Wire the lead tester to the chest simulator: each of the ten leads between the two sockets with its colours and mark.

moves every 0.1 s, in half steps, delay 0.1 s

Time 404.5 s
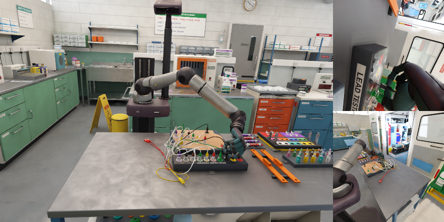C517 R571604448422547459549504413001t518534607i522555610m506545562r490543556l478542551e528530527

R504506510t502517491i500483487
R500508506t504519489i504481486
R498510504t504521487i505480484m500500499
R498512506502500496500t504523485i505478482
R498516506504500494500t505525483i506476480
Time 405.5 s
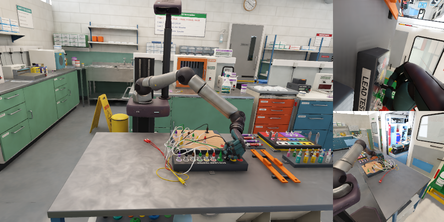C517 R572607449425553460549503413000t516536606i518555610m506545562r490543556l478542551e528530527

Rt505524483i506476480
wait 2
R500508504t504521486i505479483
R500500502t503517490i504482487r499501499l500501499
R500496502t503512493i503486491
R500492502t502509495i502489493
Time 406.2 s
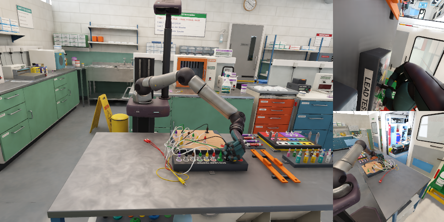C517 R572608449425553460549504413000t516535607i518555610m506545562r490543556l478542551e528530527

R500492502t502508496i502491494
Rt501507497i501492495
Rt500506497i499492494l500499501
Rt500505498i500494496r500500501
Rm500500501r500499501
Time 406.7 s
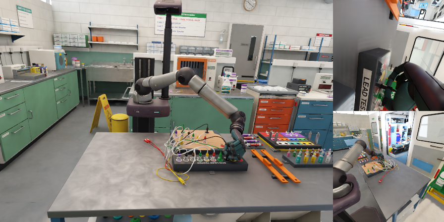C517 R572608449425553460549504413001t517534607i519555610m506545562r489544555l478542550e528530527

Rt500504498i500496497
R500492504t500501499i500499499r500500499
R504486506t500499500i500501500m500500499r500501499
R514470510t500497500i500503500m500500499
R520454514502502496500t500495501i500505500
R506436508508508484500t500492500i500511499m500499505r500499502l500500502
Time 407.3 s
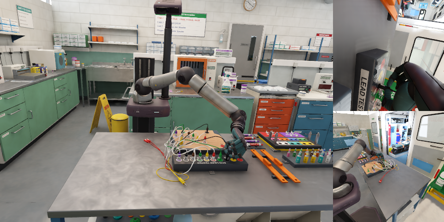C517 R574605450425553460549504413002t517533607i519556610m506545562r490543556l478542551e528529527

R482426496514518468500t500496499i499508498m500498507r500497504l500500503
R452442481519526452500t500499499m500499508r501496506l501499503
R434466475521530442500m500500506r500498506l501498506e416434465
R426486471519534438500m500500505
R426492473517536436500r500501503
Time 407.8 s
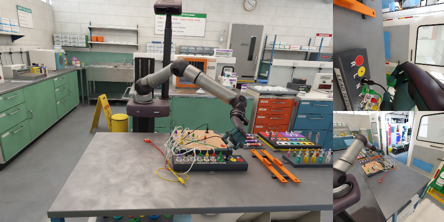C517 R568594448440578480535503406012t517528606i518566608m506544571r490540562l478540556e513514522

R426494473513536434500r500500502
R426494473509538436500r500500502l501500501
R424496475505540438500
R424500477501544440500r500500501
R418502475495548442500
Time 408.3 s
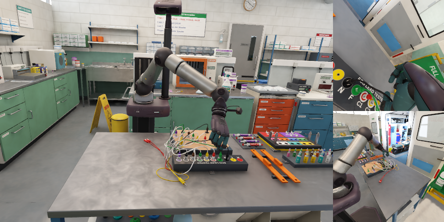C517 R555594442478598499511501401012t517528606i518566608m506543574r490540565l479539559e495505518

R416504475491550446500e444466513
R414506475489550452500e462470516
R414510477488550460500
R414514475486552468500t499501500
R412520473486552474500
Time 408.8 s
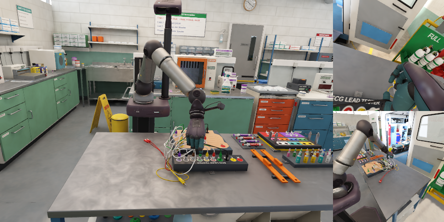C517 R537596435520598492469499405012t518527607i518566608m506543574r490540566l479540559e483496521

R410532473486550480500
R410544471486548484500
R416558475488540490500t497504498
R426562477492532494500t495505497
R446560485496520496500t494506497
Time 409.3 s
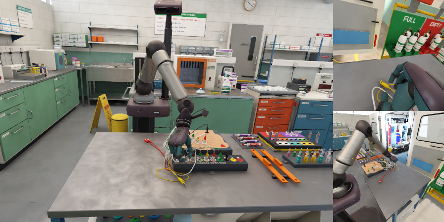C517 R523604429527593475439497421015t521525608i518566608m506543574r490540566l479540559e487498520

R480552496t499501500
R494532500t501499501
R498514502
hold
hold
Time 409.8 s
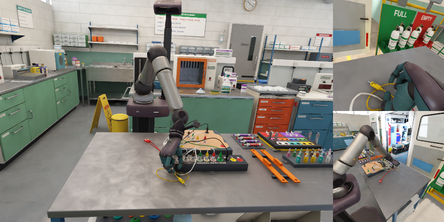C517 R516614426526592472432497427010t517529606i518566608m506543574r490540566l479540559e488504516

hold
R510502486498498500500
R520506468498496500500
R529518456498494500500
R527526456500492500500
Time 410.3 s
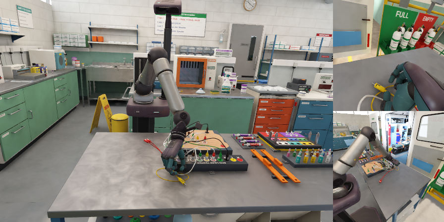C517 R519615423527592471433496426011t517529606i518566608m506543574r490540566l479540559e489506515

R522532468e514546474
R510532482500496498500
R502526498
R494516506498498500500
R488510514
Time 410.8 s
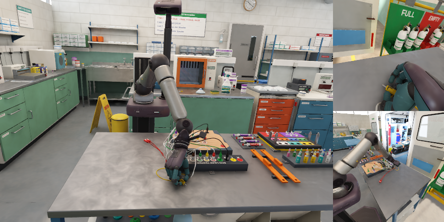C517 R522621417528592473436497423011t517529606i518566608m506543574r490540566l479540559e491514510

R482508520
R484506518
R490504512m500500501
Rt498499500
hold
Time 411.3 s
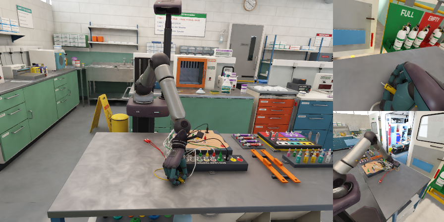C517 R520622420528592472436496423010t519529606i518566608m506543574r490540566l479540559e492513511

Rt497498501
Rm500501500
hold
Rt496499501
hold
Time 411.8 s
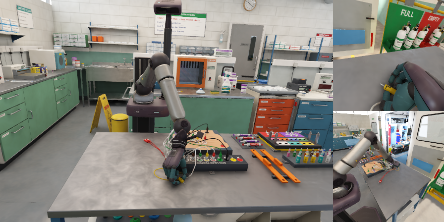C517 R520622420528592472436496423011t519528606i518566608m506544574r490540566l479540559e492513511

hold
R496504504500500500500
hold
Rt496499501
Rm500499500
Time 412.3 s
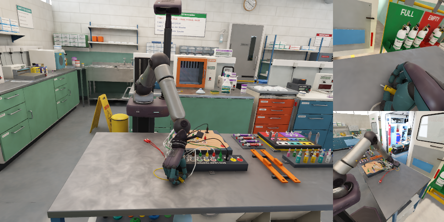C517 R520622420528592473436497423011t518528606i518566608m506544574r490540566l479540559e492512511

hold
hold
R494504506t497498501
R492504512
R490504516
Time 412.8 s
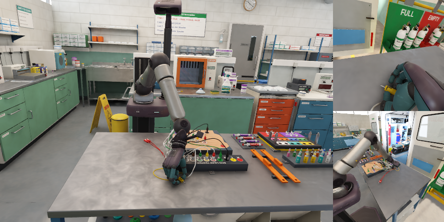C517 R520622420528592473436497423011t517528607i518566608m506543574r490540566l479540559e492512511

R488504518
R490506516t497499500
hold
hold
R496504504
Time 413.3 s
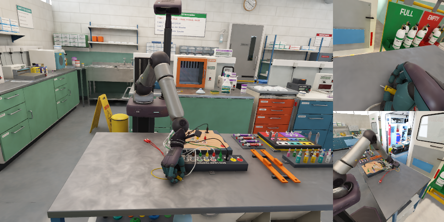C517 R519622422528592473436497423011t517528606i518566608m506543574r490540566l479540559e492511512

hold
hold
Ri500499500
Rt500504500i501495500
Ri500495500
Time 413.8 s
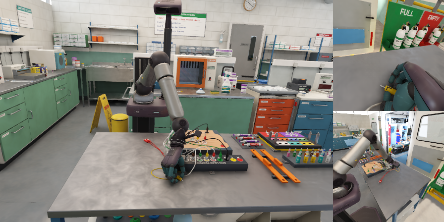C517 R519622422528592473436497423011t517528606i518566608m506543574r490540566l479540559e492511512

Ri500495500
Rt500503500i500495500
Rt500503500i501495500
Rt500498500i501495500
Ri501495500
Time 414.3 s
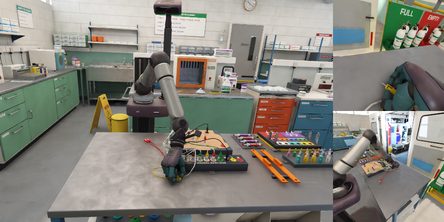C517 R519622423528592473436497423004t518531606i519557608m506543574r490540566l479540559e492511512

Rt499502499i500498499
Rt499507498i500496497m500500498r500501498l500500498
Rt500511497i501493495m500500497r500500497
Rt500510496i502492495m500500497l501500497
Rt500509496m500500497r500500497
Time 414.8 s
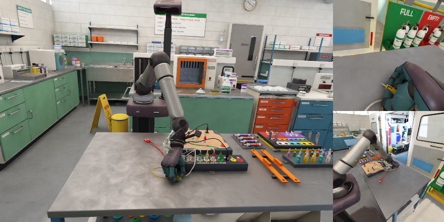C517 R519622423528592473436497423001t519533606i519555607m506543572r490540564l479540557e492511512

Rt500509496i502491496m500500497r500500497l501500498
Rt500509496m500500497l500500498
Rm500500497r500500497l500500498
hold
Rt501509496i500490495m500500497r500501497l500501498
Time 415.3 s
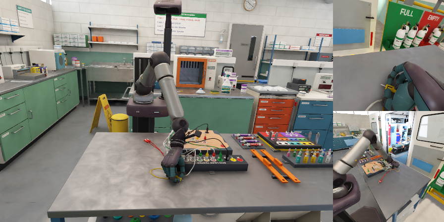C517 R519622423528592473436497423000t518534606i521555608m506543567r490540560l479540554e492511512

hold
R504500496
R514498486t501510496i499490494m500501498r500501498l500501498
R526498478
R534498472
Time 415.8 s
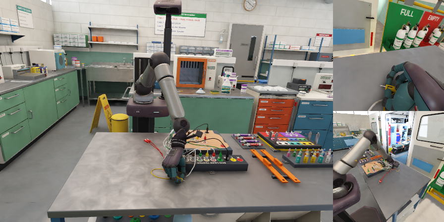C517 R520622421528592473436497423000t517535606i522555608m506544564r490541557l478541552e492511512

R534500472m500501499r499502499
R528504476
R518504484
R510504494
hold
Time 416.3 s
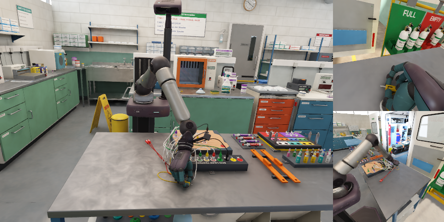C517 R527622416528592473436496423000t516535606i523555608m506545563r490543556l478542551e493517509

hold
hold
Rt502508497i498492495m500500501r500500501l500500501
Rt502502499i497498497m500499505r500497503
Rt502496500i497507499m500499508r500497506l501498505
Rt502494502i498509500m500500507r500499506l501498507
